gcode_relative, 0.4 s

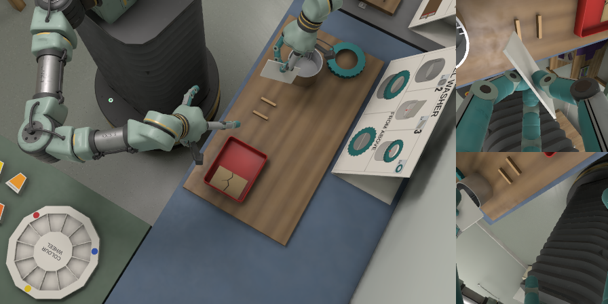R 502 -171 220, 1 57 -82, -87 -41 -29, 142, tips 0 -82 147, 71 41 147, -71 41 147. L 545 92 185, -3 -44 -90, 59 -73 34, 0, tips 0 8 146, 4 -4 145, -5 -4 144. Base. Camera 835 -451 1397, -19 21 -96, 74 67 0

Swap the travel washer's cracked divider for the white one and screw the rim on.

T1 G91 G1 X-3.3 Y-13.5 Z2.7 A-1.4 B-0.4 C0.4 S142.1
T2 G91 G1 X6.2 Y55.2 Z-10.8 A15.8 B3.5 C36.2 S39.7
